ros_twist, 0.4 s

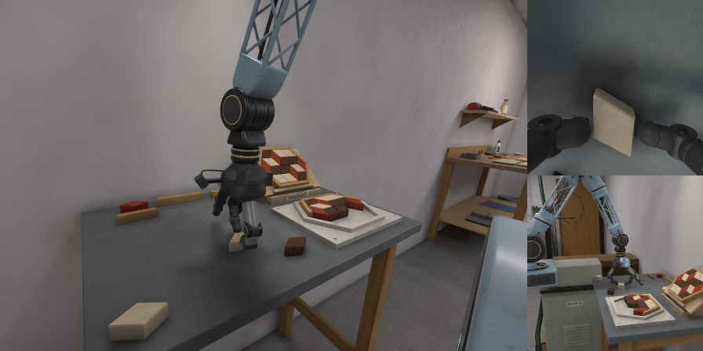R 561 17 23, 1 0 -100, 92 -38 1, 41, tips 0 -33 158, 30 124 157, 0 31 160, -30 124 157. Base. Camera 183 343 295, 68 -69 -24, -70 -71 7

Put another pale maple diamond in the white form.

twist: {linear: {x: 0.000, y: 0.000, z: 0.000}, angular: {x: 0.00, y: 0.00, z: 0.00}}
gripper: {position: 0.032}
thumb: {thumb_x: 0.000, thumb_y: 0.004, thumb_z: -0.001}
index: {index_x: 0.000, index_y: -0.003, index_z: 0.002}
middle: {middle_x: 0.000, middle_y: -0.010, middle_z: -0.003}
ring: {ring_x: 0.000, ring_y: -0.004, ring_z: 0.004}
cmd_vel: {linear: {x: 0.000, y: 0.000}, angular: {z: 0.000}}
